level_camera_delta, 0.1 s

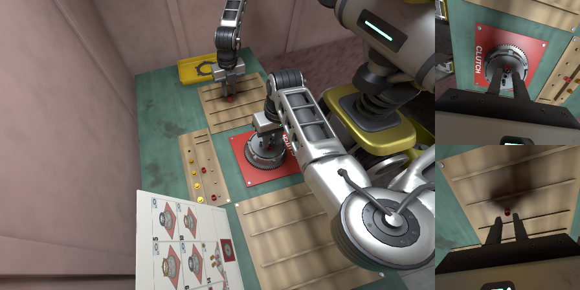R -4 542 598, 0 100 1, 97 -1 26, 24. L 112 500 329, 0 100 0, -96 0 -27, 24. Base. Camera 599, -8 84 54, 100 9 0

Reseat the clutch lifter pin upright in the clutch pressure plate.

R500500500500500500500 L500505500 B500500500
